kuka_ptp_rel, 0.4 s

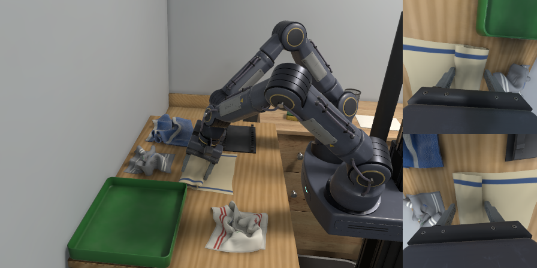R joints -32 48 -17 93 -25 32 -51, 553 -50 29, 31 -1 -95, -95 1 -31, 69. L joints -4 47 20 94 -61 45 -31, 555 74 30, 31 0 -95, 95 -1 31, 70. Torso joints 485. Base. Camera 418 1105 706, 10 -88 -46, -99 -13 2

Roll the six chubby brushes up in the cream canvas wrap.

R: PTP_REL {A1 7.37, A2 4.59, A3 6.93, A4 -11.98, A5 6.13, A6 16.67, A7 -8.43}
L: PTP_REL {A1 2.54, A2 6.18, A3 4.00, A4 -11.72, A5 10.61, A6 13.16, A7 -12.39}
